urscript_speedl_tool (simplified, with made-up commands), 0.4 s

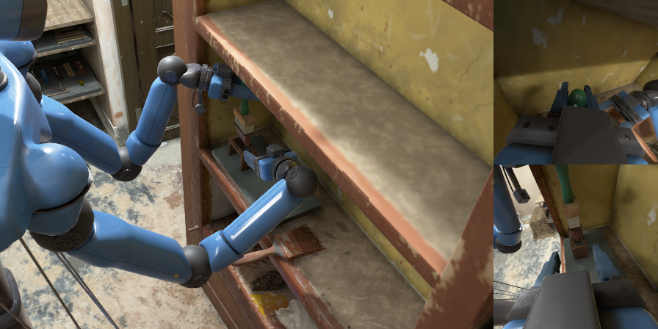R 73 929 1039, -38 38 84, 91 0 41, 64. L 59 802 1141, 98 21 -4, -4 0 -100, 29. Base. Camera 2235, 3 68 73, 100 -4 0

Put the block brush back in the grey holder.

right: speedl(in_tool([0.000, 0.000, 0.000, 0.00, 0.00, 0.00]), a=5)
right: rq_move(81)
left: speedl(in_tool([-0.016, -0.001, 0.004, 0.00, -0.01, 0.00]), a=5)
left: rq_move(254)
set_base([0.000, 0.000, 0.000])
